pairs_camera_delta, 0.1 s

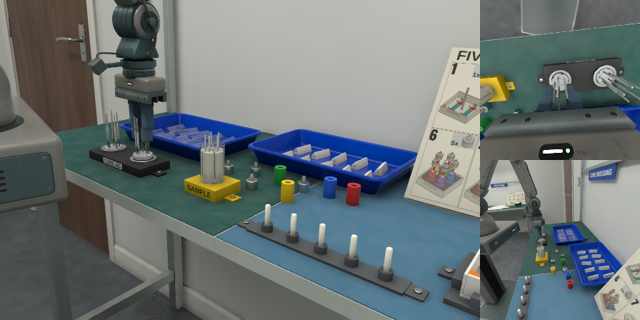R -204 -54 870, -3 95 32, -75 -23 62, 26. Base. Camera 304, 2 -95 -31

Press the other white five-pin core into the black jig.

position x=+0 y=+4 z=+1 grip=-26 | base forward=+0 left=+0 turn_left=+0.0
